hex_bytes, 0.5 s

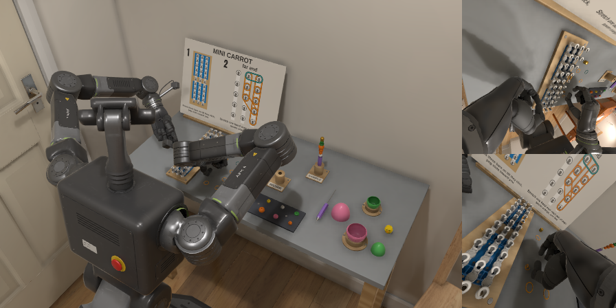R -120 1115 1109, 10 99 8, 60 -13 79, 4, tips 18 33 107, 18 61 107, 6 43 74, -10 40 66, -21 39 60. L -257 1058 1211, 41 5 -91, -10 -99 -10, 0, tips 17 -40 106, 19 -51 107, 6 -44 68, -10 -41 61, -22 -40 55. Base. Camera 1132, -4 69 73, 100 5 0

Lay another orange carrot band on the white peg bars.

8387B680B8508643B6F38800800800800800800800800800800800800800800800800800800800800800FFA800800800800800800800800800800800800800800800800800800
